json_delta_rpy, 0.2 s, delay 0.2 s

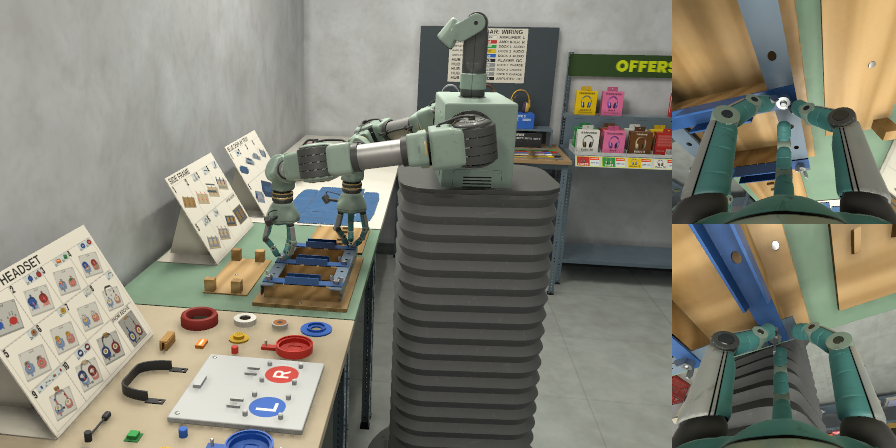R 333 -208 69, 0 0 -100, -83 -56 0, 25, tips 0 -19 147, 16 9 147, -22 7 148. L 523 -74 69, 0 0 -100, 98 20 0, 24, tips 0 18 147, 21 -8 148, -16 -9 146. Base. Camera 275 1729 702, 5 -96 -29, -100 -6 1

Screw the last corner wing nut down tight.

{"right": {"position": {"x": -14.2, "y": -16.0, "z": 27.9}, "rotation": {"roll": 0.0, "pitch": 0.0, "yaw": 11.3}, "grip": 0.49, "thumb": {"thumb_x": 0.0, "thumb_y": -17.0, "thumb_z": 3.6}, "index": {"index_x": 7.8, "index_y": 3.5, "index_z": 0.0}, "middle": {"middle_x": -1.2, "middle_y": 13.2, "middle_z": 1.6}}, "left": {"position": {"x": -11.0, "y": 19.2, "z": 27.4}, "rotation": {"roll": -0.1, "pitch": -0.2, "yaw": 11.4}, "grip": 0.51, "thumb": {"thumb_x": 0.0, "thumb_y": 16.6, "thumb_z": 3.6}, "index": {"index_x": -2.0, "index_y": -11.8, "index_z": 1.9}, "middle": {"middle_x": -7.9, "middle_y": -3.6, "middle_z": 0.2}}}
